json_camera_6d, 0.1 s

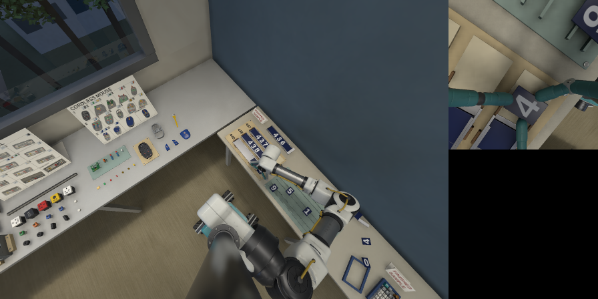R 240 142 1187, -1 41 91, -76 59 -28, 34, tips 0 -21 165, 22 11 167, -22 11 167. Base. Camera 1145, 0 -36 -93
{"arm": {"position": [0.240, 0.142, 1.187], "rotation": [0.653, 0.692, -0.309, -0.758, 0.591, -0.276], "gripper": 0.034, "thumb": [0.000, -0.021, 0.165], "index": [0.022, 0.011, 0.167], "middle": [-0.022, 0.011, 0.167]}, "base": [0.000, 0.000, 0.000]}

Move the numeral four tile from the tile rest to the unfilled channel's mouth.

{"arm": {"position": [0.241, 0.142, 1.189], "rotation": [0.653, 0.692, -0.308, -0.758, 0.591, -0.277], "gripper": 0.020, "thumb": [0.000, -0.021, 0.165], "index": [0.017, 0.010, 0.165], "middle": [-0.017, 0.010, 0.165]}, "base": [0.000, 0.000, 0.000]}
